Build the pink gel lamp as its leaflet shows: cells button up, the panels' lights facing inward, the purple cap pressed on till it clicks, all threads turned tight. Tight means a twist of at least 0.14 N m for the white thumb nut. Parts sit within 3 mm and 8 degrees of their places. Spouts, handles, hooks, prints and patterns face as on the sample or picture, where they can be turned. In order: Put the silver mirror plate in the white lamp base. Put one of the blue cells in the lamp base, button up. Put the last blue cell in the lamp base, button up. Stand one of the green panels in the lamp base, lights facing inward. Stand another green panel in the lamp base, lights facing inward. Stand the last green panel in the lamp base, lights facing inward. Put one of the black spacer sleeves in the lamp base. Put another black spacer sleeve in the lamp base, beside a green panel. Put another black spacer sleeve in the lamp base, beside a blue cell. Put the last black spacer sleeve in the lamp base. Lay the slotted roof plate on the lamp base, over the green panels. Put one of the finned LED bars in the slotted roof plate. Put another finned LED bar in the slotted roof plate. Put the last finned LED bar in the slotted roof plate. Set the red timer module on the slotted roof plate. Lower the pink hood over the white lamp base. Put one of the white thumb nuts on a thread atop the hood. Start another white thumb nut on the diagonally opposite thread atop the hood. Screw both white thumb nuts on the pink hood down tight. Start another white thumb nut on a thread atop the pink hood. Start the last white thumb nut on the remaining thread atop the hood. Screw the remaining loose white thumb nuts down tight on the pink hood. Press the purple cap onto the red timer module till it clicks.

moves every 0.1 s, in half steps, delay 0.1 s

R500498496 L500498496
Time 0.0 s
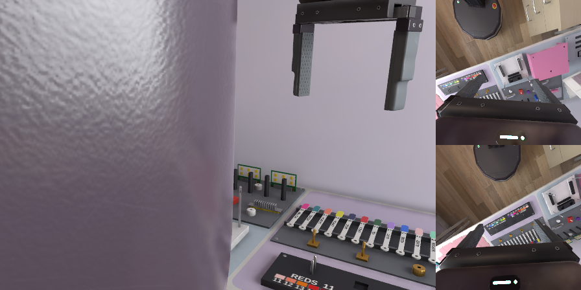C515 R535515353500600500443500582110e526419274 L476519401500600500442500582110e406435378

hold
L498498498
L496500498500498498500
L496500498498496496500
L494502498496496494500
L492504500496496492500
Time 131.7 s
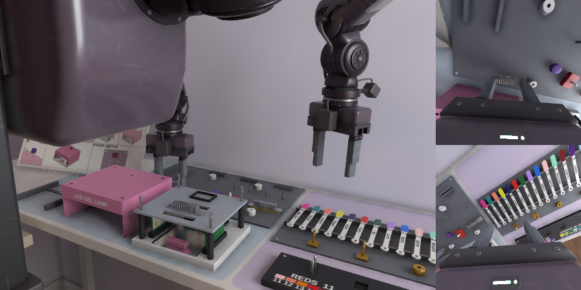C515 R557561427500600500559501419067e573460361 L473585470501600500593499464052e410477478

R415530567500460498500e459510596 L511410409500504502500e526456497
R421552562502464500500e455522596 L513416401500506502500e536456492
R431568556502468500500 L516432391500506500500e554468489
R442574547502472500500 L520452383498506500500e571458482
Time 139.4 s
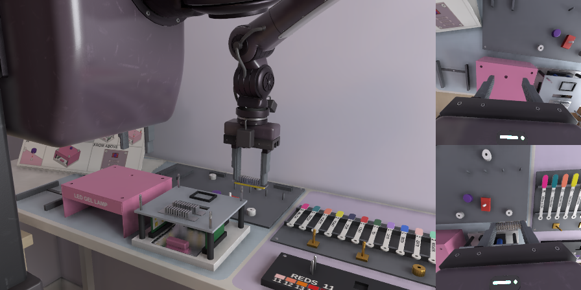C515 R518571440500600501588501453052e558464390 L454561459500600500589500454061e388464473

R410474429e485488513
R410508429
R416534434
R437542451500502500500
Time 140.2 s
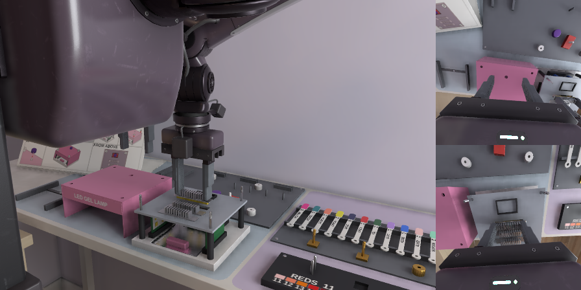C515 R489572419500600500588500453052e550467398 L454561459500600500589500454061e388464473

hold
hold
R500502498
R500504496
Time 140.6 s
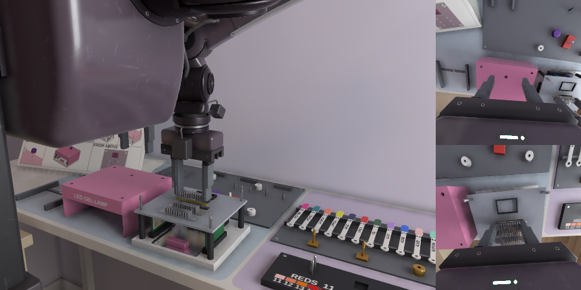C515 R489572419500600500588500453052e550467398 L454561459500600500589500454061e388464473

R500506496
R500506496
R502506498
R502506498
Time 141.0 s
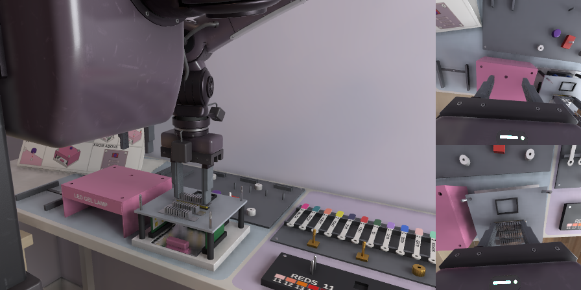C515 R489574418500600500588500453052e550468398 L454561459500600500589500454061e388464473

R500506498
R500506498
R500504498
hold
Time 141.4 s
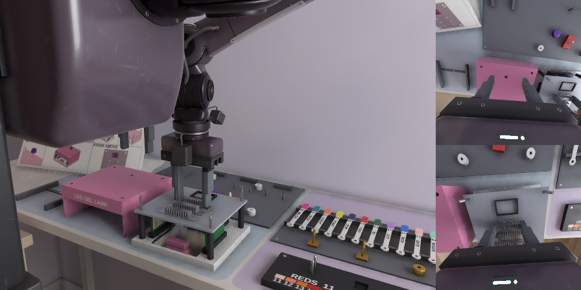C515 R489576418500600500588500453052e550469399 L454561459500600500589500454061e388464473

hold
R500500498500500500510
R500500498500500500509
hold
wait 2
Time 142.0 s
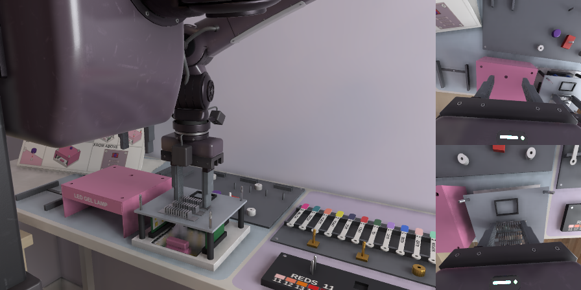C515 R489576418500600500588500453061e550469399 L454561459500600500589500454061e388464473

hold
R504484502
R506458508500502500500
R520450533500508500479
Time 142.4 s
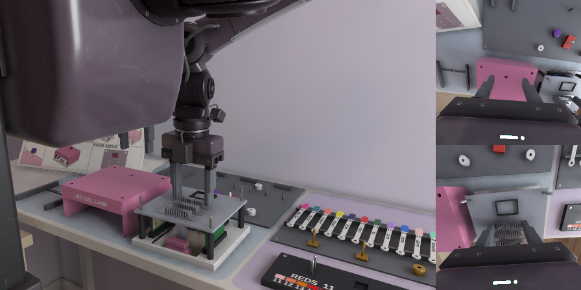C515 R490573419500600500588500452061e550469398 L454561459500600500589500454061e388464473

R540464572500512500500e503474490
R553488599500514500500e496488500
R556512605500514500500e489508513
R551534599500514500500e481526523
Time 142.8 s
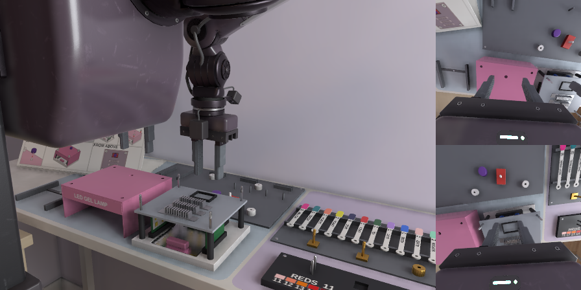C515 R498568436500600500583500445040e551463396 L454561459500600500589500454061e388464473

R549552592502512500500e474538529
R542558574502510500500
R529548553502508500500
R518532529
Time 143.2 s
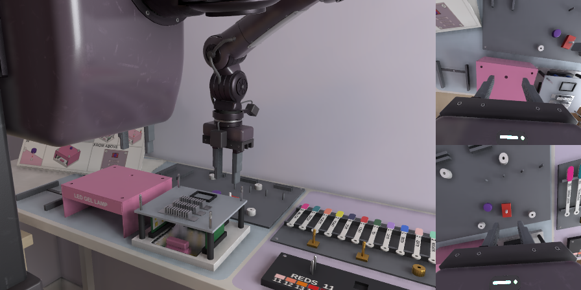C515 R508580457500600500578500437040e545472403 L454561459500600500589500454061e388464473

R507512510
hold
hold
hold
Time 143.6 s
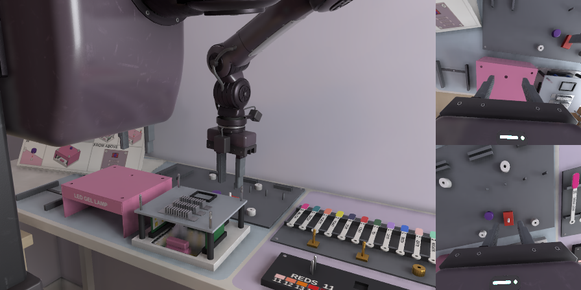C515 R509581458500600500578500437040e544474403 L454561459500600500589500454061e388464473

R500522498
R500542498
R500546496
R500538498500500500460
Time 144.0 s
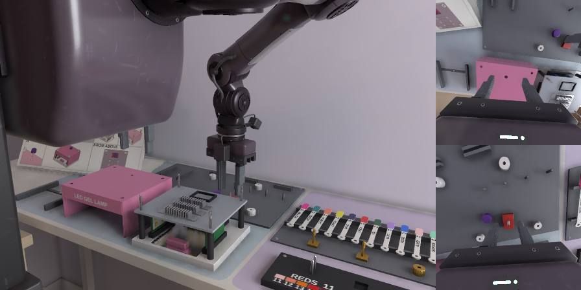C515 R509589458500600500577500437040e543478405 L454561459500600500589500454061e388464473

R500524496
hold
hold
hold
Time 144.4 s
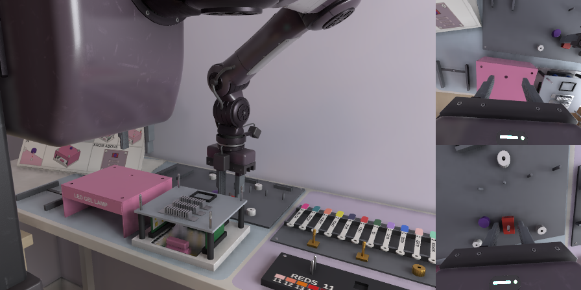C515 R509592458500600500578500437037e542481405 L454561459500600500589500454061e388464473

hold
hold
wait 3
R495472486500514500500
R489444473500532500500
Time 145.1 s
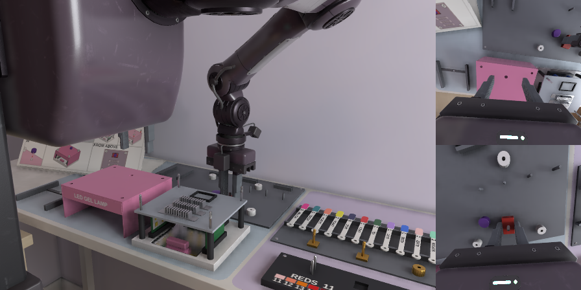C515 R509591458500600500577500436025e543479404 L454561459500600500589500454061e388464473

R480420453500554500500
R471410437500574500500e536464470
R466420426500590500500
R462440420498598500500
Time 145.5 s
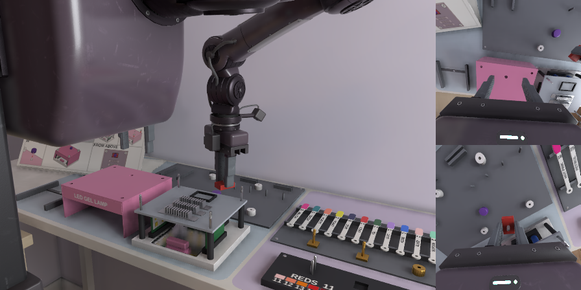C515 R505576449500600501548501412025e550474399 L455561459500600500589500454061e388464473

R462470420498600500500
R464496426498596500500e512514491
R471516439498576502500e498496500
R480522457500552500500e492482506
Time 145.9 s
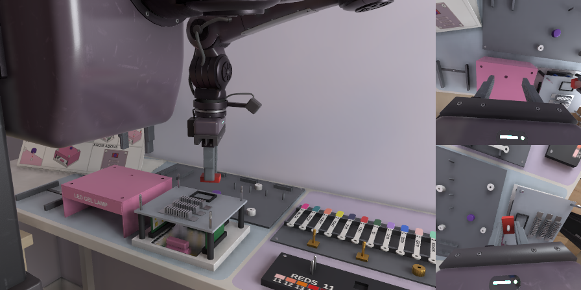C515 R497569433500600501476501403025e555475395 L455561459500600500589500454061e388464473

R489514477500528500500e492486506
hold
R500500496
hold
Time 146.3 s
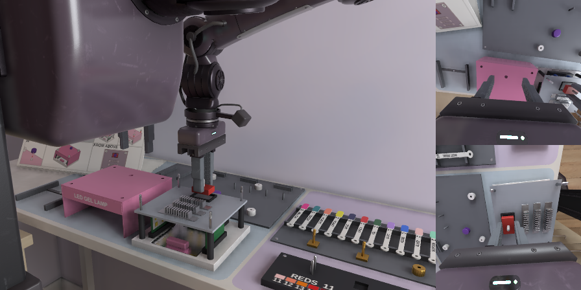C515 R494572427500600500453500412025e553472396 L454561459500600500589500454061e388464473

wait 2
R500500498
R500504498
R500506498
R500508498
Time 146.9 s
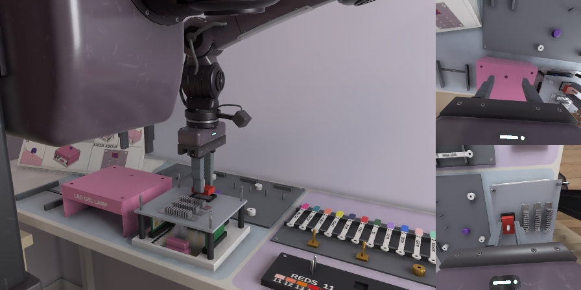C515 R494572427500600500453500412025e553473396 L454561459500600500589500454061e388464473

R502508498
R502506498
R500506498
R500508498
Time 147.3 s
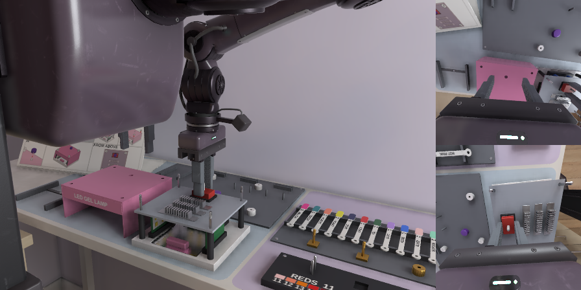C515 R494574427500600500453500412025e553474397 L454561459500600500589500454061e388464473

R500506498
R500498498
hold
hold
hold
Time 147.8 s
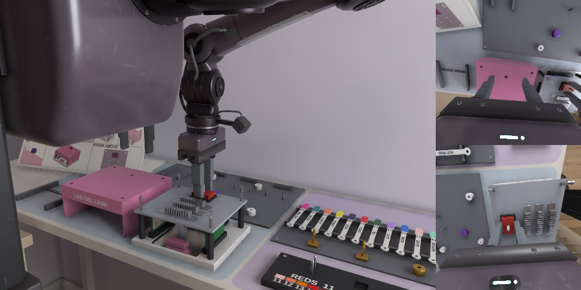C515 R494575428500600500453500412025e553474397 L454561459500600500589500454061e388464473

hold
hold
R500500496500500500510
R500500496500500500509
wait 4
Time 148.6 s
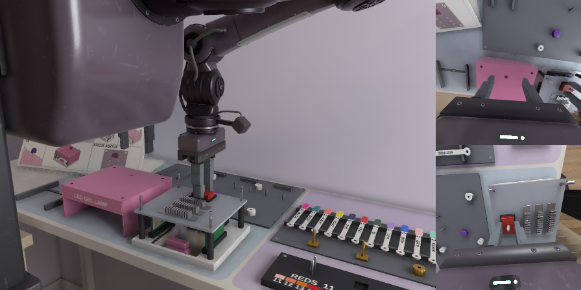C515 R494575427500600500453500412032e553474397 L454561459500600500589500454061e388464473

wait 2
R502498498
R502490498e502492498 L500490498e502492502
R500476498e502478500 L500476498e502478502
R500462498e500464500 L500462496e504462500
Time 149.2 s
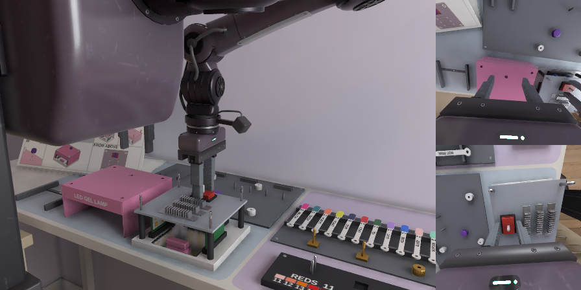C515 R494573427500600500453500412034e553472397 L454559459500600500589500454061e388461473

R500452496e502458498 L500452496e502458500
R500446496e502452498 L502444496e500456500
R500450498e502454498 L502448498e502454500
R500456498e500458500 L500456498e502458500
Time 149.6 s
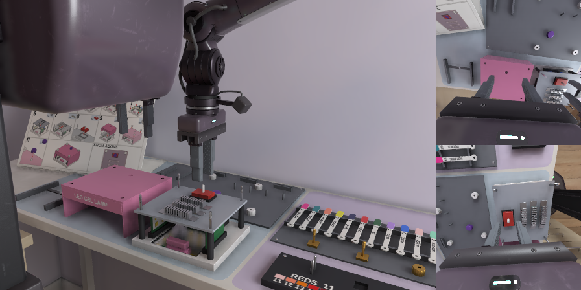C515 R494563427500600500453500412034e553462396 L455549459500600500589500454061e388451473

R502460498e500462500 L500460498e502462502
R502458498e500460500 L500458498e504460502
R500456496e500458500 L502456498e504456502
R500456496e500458500 L502456496e504456502
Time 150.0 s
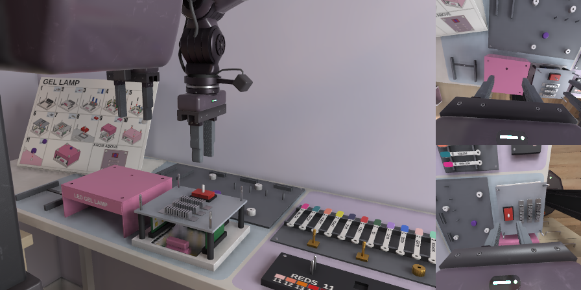C515 R494555428500600500453500412034e553455396 L454541459500600500589500454061e388445473

R500458498e500458500 L500458496e504458502
R500466498e500462502 L500464496e506460502
R500478496e498474502 L500478498e506470502
Re502488500
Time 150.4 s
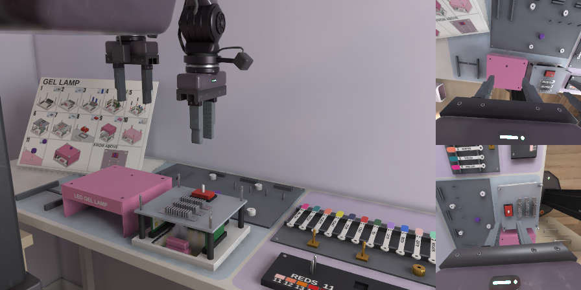C515 R494545427500600500453500412034e553445397 L455531459500600500589500454061e388434473

hold
hold
hold
L500496496
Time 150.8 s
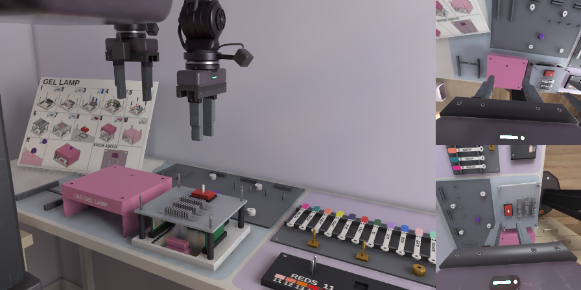C515 R494545427500600500453500412034e553445397 L455531459500600500589500454061e389433473

R492498498500500500536 L496496496500492500509
R466496506500502500500 L480496497500472500500
R439504511500504500500 L458498498500448500500
R419532516500504500500 L438500499500422500500
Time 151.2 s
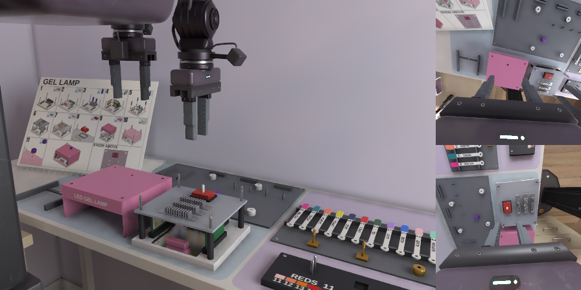C515 R489545428500600500452500412034e551445399 L452531459500600500595500467061e386434473

R413562517500504500500 L426510500500406500500
R427586514 L424538500502402500500
R448594511502502500500e439558525 L432568498500406502500
R468578506e455546514 L446590497500416502500
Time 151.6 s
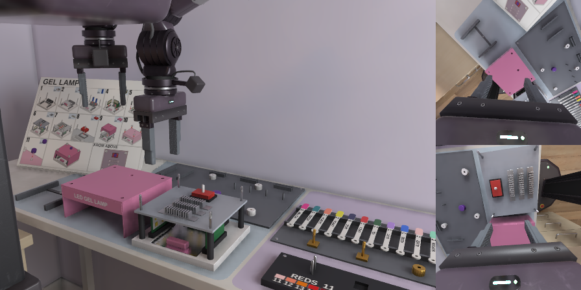C515 R471563432501600500450500413070e532459410 L434539459500600500590500544070e366444464

R484552501e472532505 L456602498500428500500e469550480
R494524498 L462608500502440500500e479554481
L464602498502450500500e491540490
R500498498 L474578497500464500500
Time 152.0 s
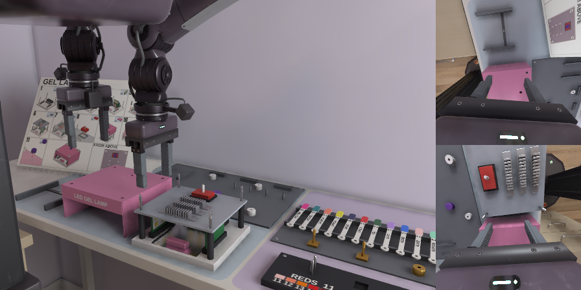C515 R469570433500600500450500414070e528463410 L426560459500600500563500578070e362452461

L486550499500476500500
L494522498
L500504498
hold
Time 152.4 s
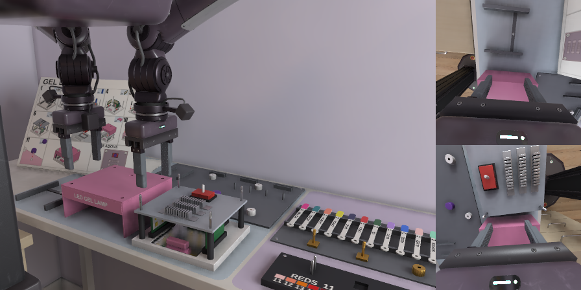C515 R469570433500600500450500413070e528463410 L423570460500600500551500586070e363456462

L502498496500500500500
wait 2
R500514498 L500514498
R500530496500502502500e496530494 L502530498e508518508
R500538496e499544490 L502536498
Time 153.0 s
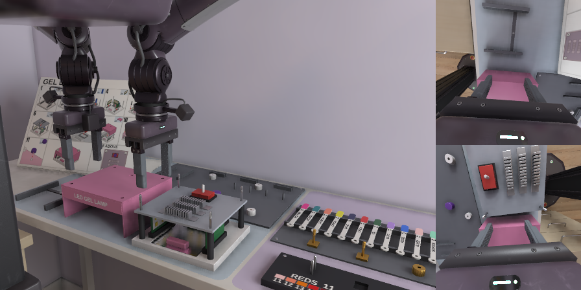C515 R469571433500600500450500414070e528464410 L423571459500600500550500586070e363456462

R502536498500500500500e494538492 L502534498
R502532498 L502532498
R500526498 L502526496
R494514500 L504514494
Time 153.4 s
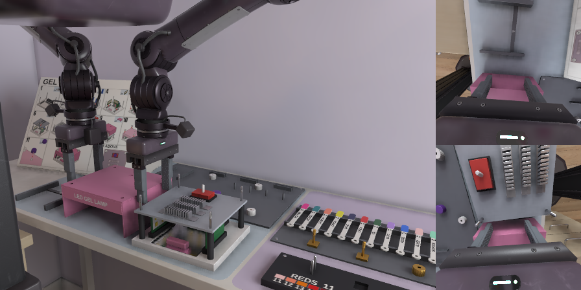C515 R469579433500600500449500414070e527471408 L423579460500600500551500586070e367460464

R490504503 L510504491
R490498503 L510500491
R492498502e494510498 L508498494
hold
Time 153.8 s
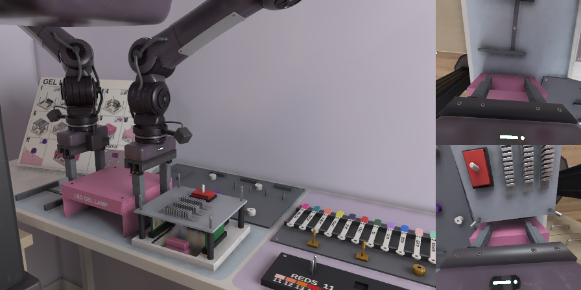C515 R467581434500600499450500414070e525473409 L424581459500600500550500586070e369462465

L510498491500500498500
hold
hold
R492476502 L510476493
R492452502 L510452493
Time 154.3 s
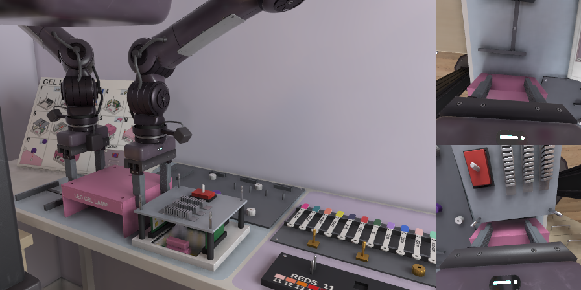C515 R468581434501600499450500414070e526473408 L424581459499600500550500586070e368461465

R492430502 L510430491
R494418498 L509418489
R500412496 L517414485
R511416489 L527416481
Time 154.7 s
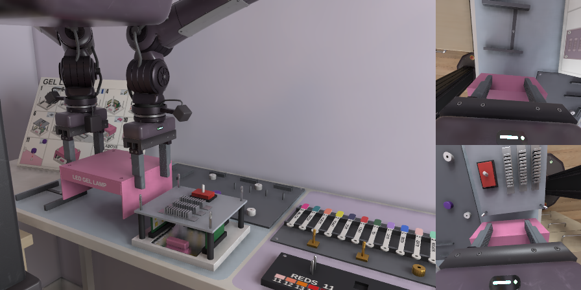C515 R468566433501600500450500414070e531465409 L425566458499600500550500587070e362456461

R529428480e540442492 L544428470500500498500e521486517
R546442470e549434485 L560444459500498498500e548492534
R560462461500498504500e561452471 L573462448e575498548
R568480454 L581480442500498498500e597502555
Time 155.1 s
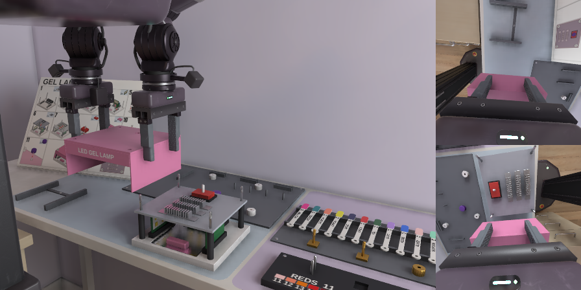C515 R475554429501600500450500413070e539456407 L432554454499600500550500587070e366454464

R569490450 L585490439e615510550
R569494450502500502500 L585494441500498498500
R570496452 L585496439
R568496452500498502500 L583496440e629498521
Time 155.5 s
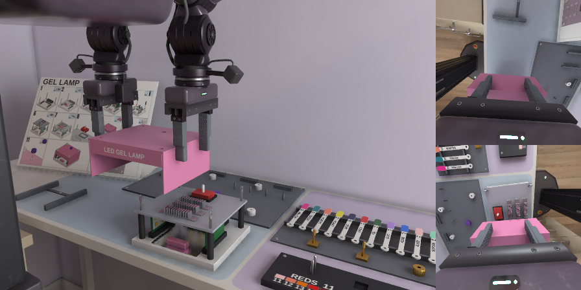C515 R494552417500600500452500412070e558451392 L450552441499600500548500588070e395457477

R564498455 L579496444500498498500e627484513
R556498461 L571496450500498498500e616478500
R539504472e535510446 L556504461e584488496
R521510483502500502500e520512463 L539510472
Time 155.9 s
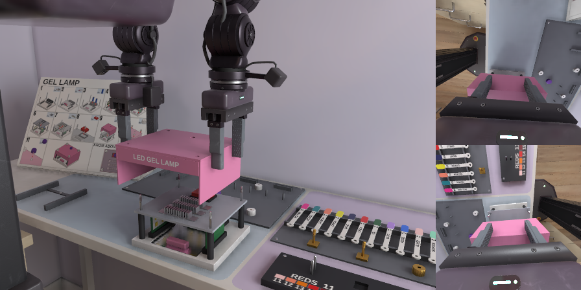C515 R509552408500600499453500412070e568450378 L465552431498600500547500588070e419454478

R504506494e507506484 L521506485
L510500493
hold
hold
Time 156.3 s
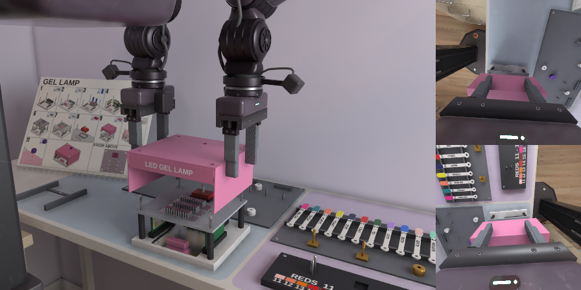C515 R512554406500600500453500412070e569451376 L468554429498600500547500588070e422456477

hold
R492516504502500500500 L508516496502498496500
R490536507 L508536498502498494500
R490554507 L506556498
